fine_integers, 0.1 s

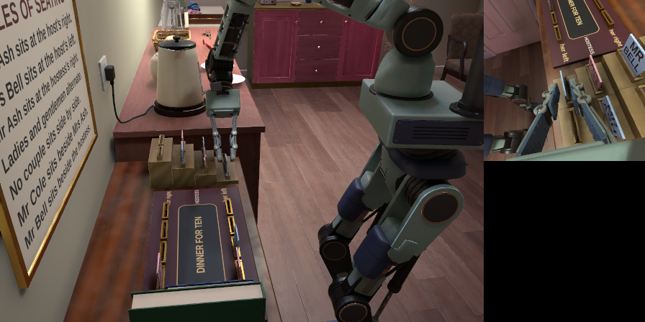R 464 -15 -16, -10 69 -71, 99 14 0, 22. Base. Camera 400 979 483, 2 -89 -46, -100 -3 1
46428,-1542,-1572,-16188,-18704,-6613,2196,0,0,0

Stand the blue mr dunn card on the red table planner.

46443,-1531,-1626,-16180,-18694,-6608,2,-26,12,0
